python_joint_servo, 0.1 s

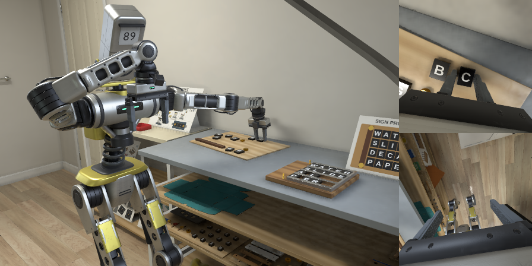R joints 109 33 -74 100 -68 112 -106, 386 -120 307, 0 0 -100, 0 -100 0, 110. L joints 77 56 106 46 -86 -70 -10, 151 804 23, -1 21 -98, 100 6 0, 40. Torso joints 396. Base. Camera 1195 -724 519, -68 69 -24, 71 70 -4
right.servo_j([1.902, 0.576, -1.290, 1.748, -1.189, 1.957, -1.852])
right.gripper.move(0.110)
left.servo_j([1.346, 0.973, 1.846, 0.802, -1.505, -1.214, -0.170])
left.gripper.move(0.040)
torso.move(0.396)
base.move(0.000, 0.000, 0.000)

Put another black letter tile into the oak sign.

left.gripper.move(0.025)
